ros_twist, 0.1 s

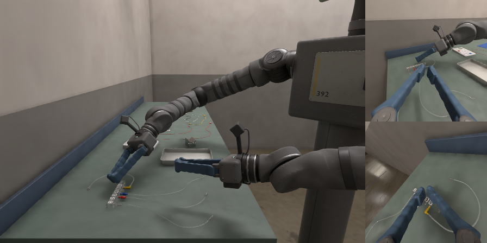R 695 -382 898, 82 24 -52, 8 -95 -31, 5. L 581 -214 963, 38 -91 -17, -92 -34 -21, 6. Camera 915 169 1215, -64 -73 -25, -75 66 0

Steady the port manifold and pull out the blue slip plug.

right_twist: {linear: {x: 0.000, y: 0.000, z: 0.000}, angular: {x: -0.04, y: 0.01, z: 0.02}}
right_gripper: {position: 0.008}
left_twist: {linear: {x: 0.068, y: -0.094, z: -0.081}, angular: {x: 0.13, y: 0.36, z: 0.56}}
left_gripper: {position: 0.008}
